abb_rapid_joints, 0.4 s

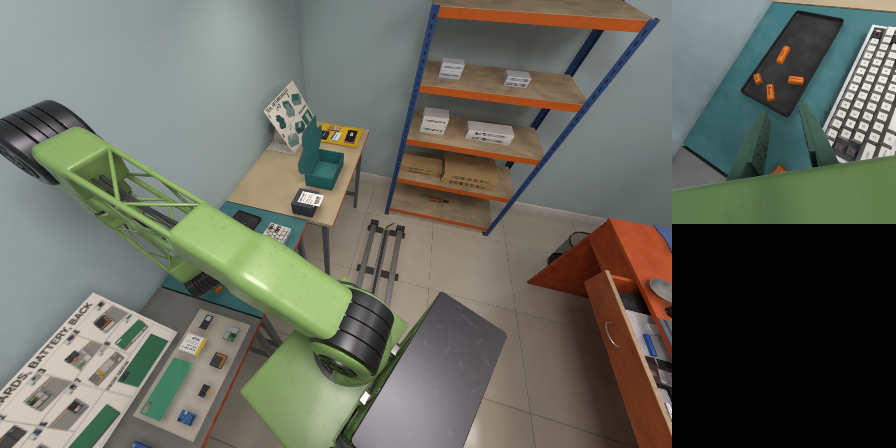R joints -15 65 140 -145 68 20, 686 28 108, 63 -39 -67, -52 -85 0, 36. Torso joints 877. Base. Camera -12 137 992, 40 -48 -78, -77 -64 0
MoveAbsJ [-14.5,65.3,140.4,-144.6,67.9,19.6], vmax, fine, tool0;
g_MoveTo 36.4;
Set_torso [877.3];
Set_base [0.0,0.0,0.0];

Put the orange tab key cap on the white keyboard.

MoveAbsJ [-12.4,65.3,135.8,-146.2,65.5,15.6], vmax, fine, tool0;
Set_base [0.0,0.1,0.0];
